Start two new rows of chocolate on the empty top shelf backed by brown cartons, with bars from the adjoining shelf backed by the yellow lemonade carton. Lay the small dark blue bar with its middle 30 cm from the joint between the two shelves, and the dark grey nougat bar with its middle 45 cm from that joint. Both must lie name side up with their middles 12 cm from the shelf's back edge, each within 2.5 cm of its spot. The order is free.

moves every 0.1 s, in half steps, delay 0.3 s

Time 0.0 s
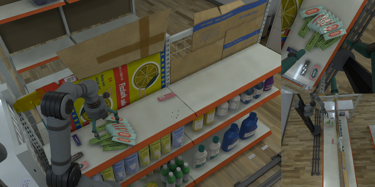C544 R436754458506599510597492522128e419652400

hold
E490498
E465492
E432485
E405479
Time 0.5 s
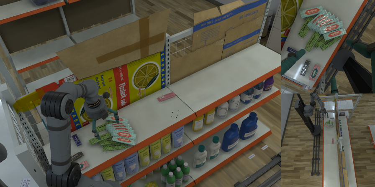C544 R436754458506599510597492522128e419652400

E395476
E406479
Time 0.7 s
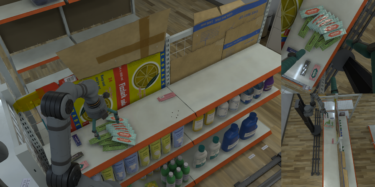C544 R436754458506599510597492522128e419652400

E435485
hold
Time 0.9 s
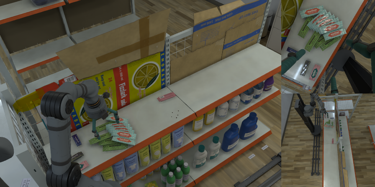C544 R436754458506599510597492522128e419652400

hold
hold
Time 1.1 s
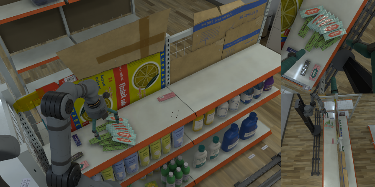C544 R436755458506599510597492522128e419652400

hold
hold
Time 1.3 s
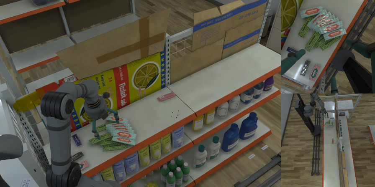C544 R436755458506599510597492522128e419652400

hold
R482510500505502507490
R462524500511504513473
R440536499516506518500
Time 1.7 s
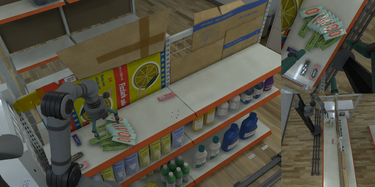C544 R436755458506599510597492522128e419652400

R426544498520506522460
R420546499521508525467
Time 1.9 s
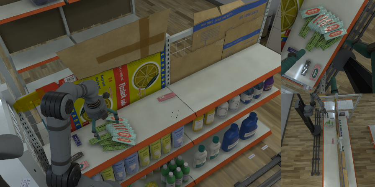C544 R436755458506599510597492521128e419652400

R422546499523508525460
R424548497521508525465
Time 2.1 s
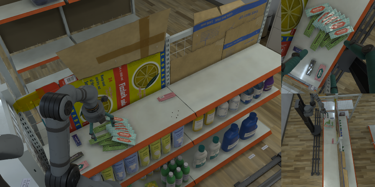C544 R428759458498599517598499519113e418652399

R428548498520508522500e491554471
R428550500520508520500e492570463
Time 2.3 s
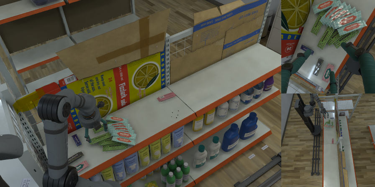C544 R419765458490596525599506516095e417653397

R428552496520506520500e496570461
R442548497516506516500e497562472
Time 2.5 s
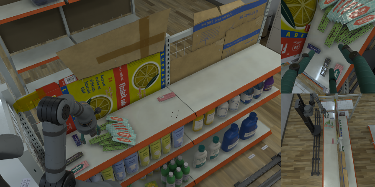C544 R411770458482593533598514514077e416656397

R457536503511504509500
R475522503506502505500
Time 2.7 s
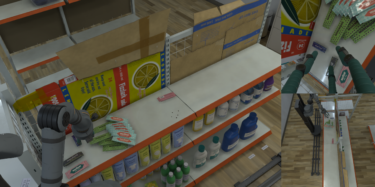C544 R403776458476589539597521512060e415663393

R490508501504500502500
hold
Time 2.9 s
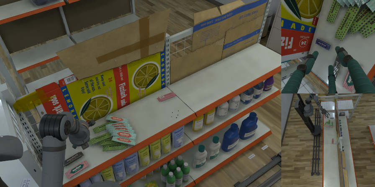C544 R396781457471585545596526511060e414670390

hold
R492508519
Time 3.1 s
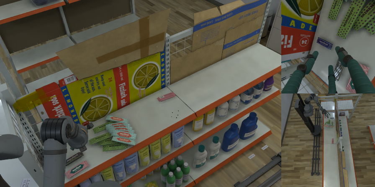C544 R394784457470583547595528511060e414674389

R482514538500502500497
R469522557
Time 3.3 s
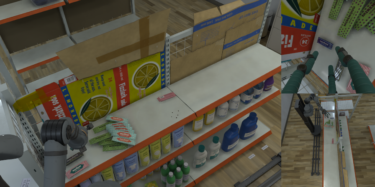C544 R393784457470582548595528511060e414674389

R464526568500502500496
R469530563500502500500
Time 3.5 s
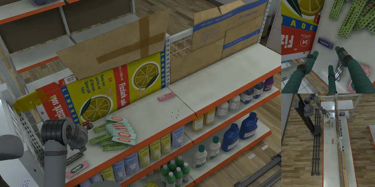C544 R393785459470582548595528511060e413675390

R476532550
R484536534
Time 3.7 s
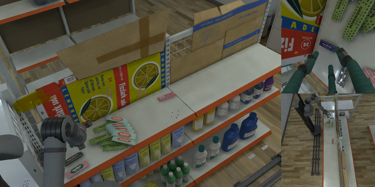C544 R390787465470583548595528511057e411678395

R490538521
R492538513
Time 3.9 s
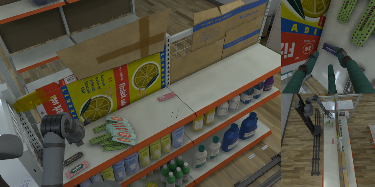C544 R386791472471583548596528510055e408682402

R495532507
R498518504
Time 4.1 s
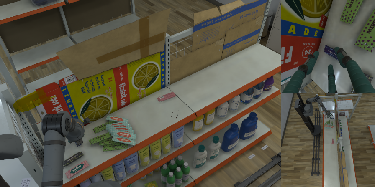C544 R384795476471583548596528510055e406686406

hold
hold
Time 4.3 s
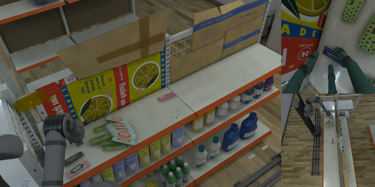C544 R383799478471583548595528510055e405690408

R498504500500502500488
R498506500500502500479
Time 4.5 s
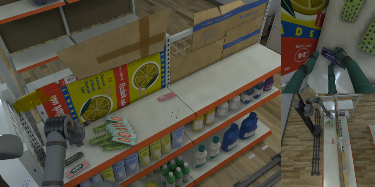C544 R383801478471583548595528510055e405692408

hold
hold
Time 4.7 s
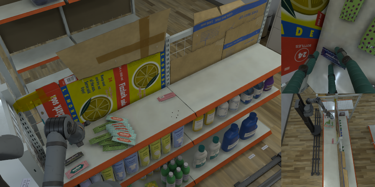C544 R383801478471583548595528510055e405692408

hold
hold
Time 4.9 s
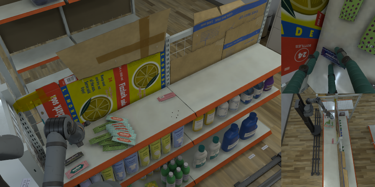C544 R383802478471583548595528509054e405693408

hold
R500498500
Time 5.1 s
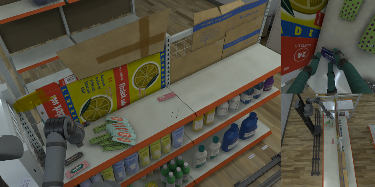C544 R383802478471583548595528509037e405693408

R502480498
R506454499
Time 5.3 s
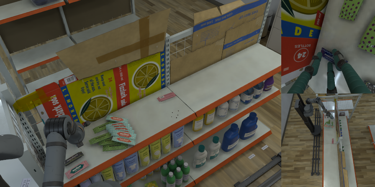C544 R383802478471583548595528509036e405693408

R518432500
R534426506
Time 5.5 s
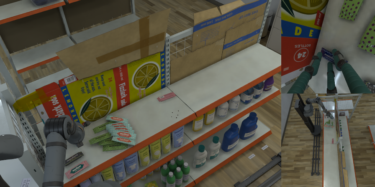C544 R383802478471583548596528509036e405693408

R560446521
R581472535
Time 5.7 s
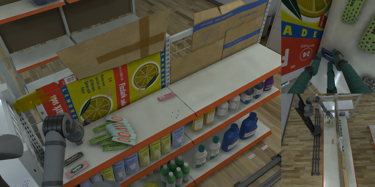C544 R384795478471582549596528509036e405689407

R594490543
R596496543
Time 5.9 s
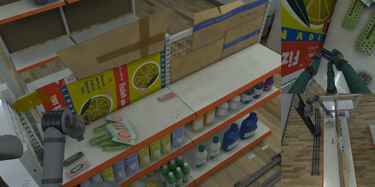C544 R388787479471582549596528509036e407681406

R594498543e560512537
R594498543e558512535
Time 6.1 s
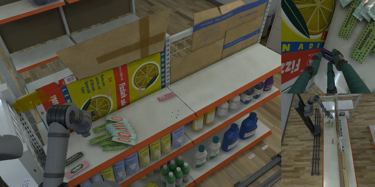C544 R398785483471583549596528509036e412677410

R594500543e560510541
R594500545502500500500
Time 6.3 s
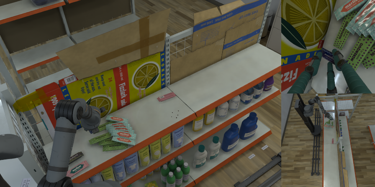C544 R409785488471583548596528509036e419677415

R594500545
R592498541
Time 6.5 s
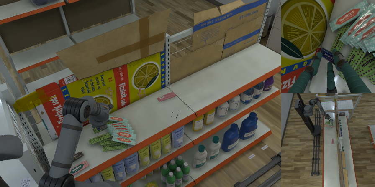C544 R419785492471583548595528509036e426679419

R592496541
R592498543
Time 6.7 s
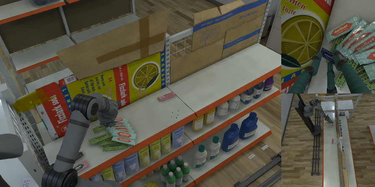C544 R429785497471582548595528509036e432680424

R594500545
R594498543
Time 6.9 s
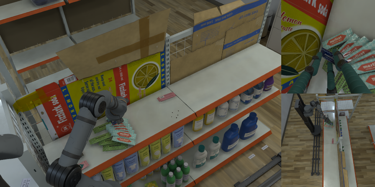C544 R439785502471582548595528509036e440681428

R592498543
R590498542
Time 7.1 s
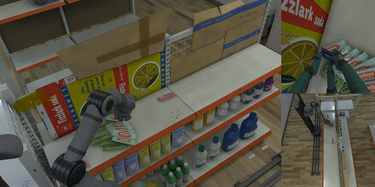C544 R450785506471582548595529509036e447683432

R590498542
R586498540
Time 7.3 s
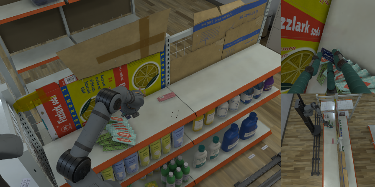C544 R458785510471582548595529509036e454685436

R571498532
R550498522
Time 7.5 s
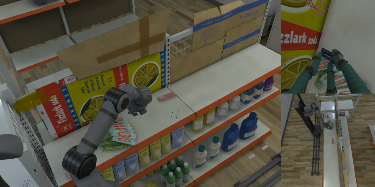C544 R470784516470582548595529509036e462688440

R525498511
R506500505
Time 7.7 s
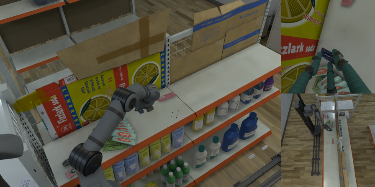C544 R479784520470583548595529509036e469692443

hold
R500500500
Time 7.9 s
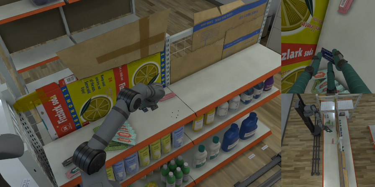C544 R484784522470582548595529509036e474694445

hold
B500496500
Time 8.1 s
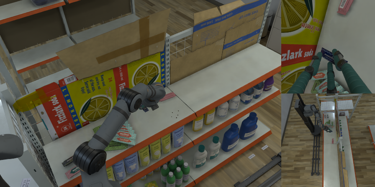C544 R484784522470582549595529509036e475695445

B500489500
B500481500
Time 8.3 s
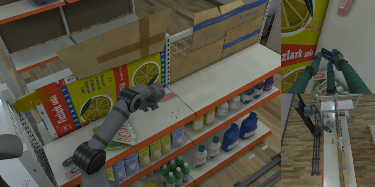C544 R484784522471582549595528509036e474695445

B500474500
B500467500
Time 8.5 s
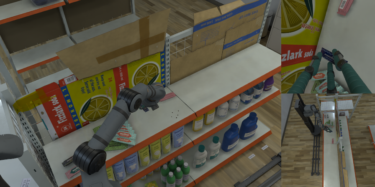C544 R485784522471582549595528509036e475695445

B500460500
B500454500
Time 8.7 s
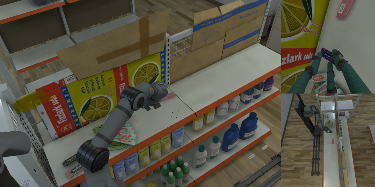C544 R489784525471582549595528509036e478695447

B500448500
B500444499
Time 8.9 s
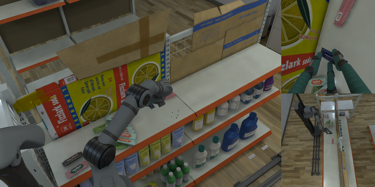C544 R494784528471582549595528509036e484695451

B500440499
B500436500
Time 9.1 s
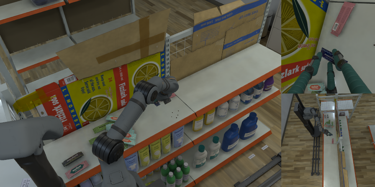C544 R505784534471582549595528509036e493695456

B500433500
B500431500
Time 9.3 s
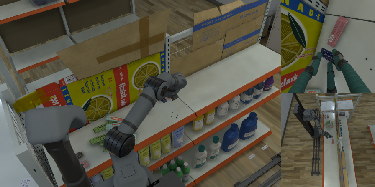C544 R516784541471582549595528509036e503695462

B500431500
B500430500
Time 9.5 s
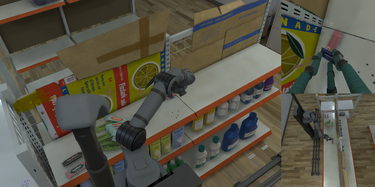C544 R528784549471582549595528509036e516695470

B500431500
B501432500
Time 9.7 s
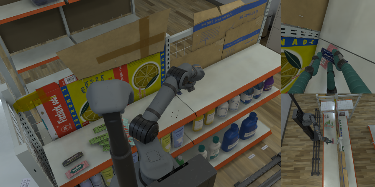C544 R542784557471582549595528509036e529695478

B501434499
B499437499
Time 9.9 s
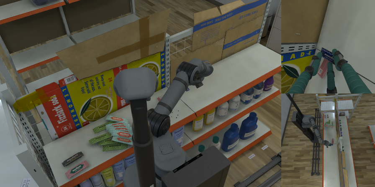C544 R552784563471582549595529509036e542695486

B500441500
B501445500
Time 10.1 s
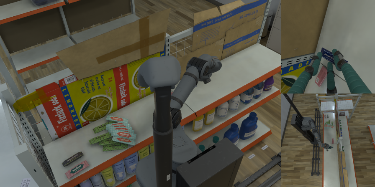C544 R565784571471582549595529509036e555695494

B500450500
B500457500
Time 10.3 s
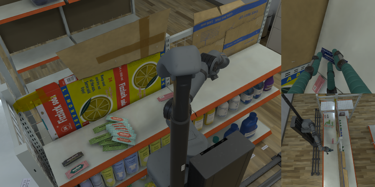C544 R580784580471582549595529509036e567695501

B500463500
B500470500
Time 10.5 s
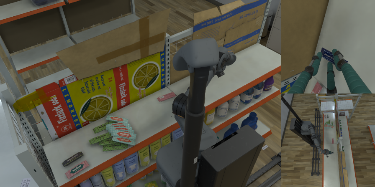C544 R590784586471582549595529509036e578695508

B500477500
B500484500
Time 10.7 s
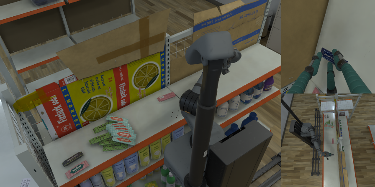C544 R598785591471582549595529509036e586695513

B500492500
hold
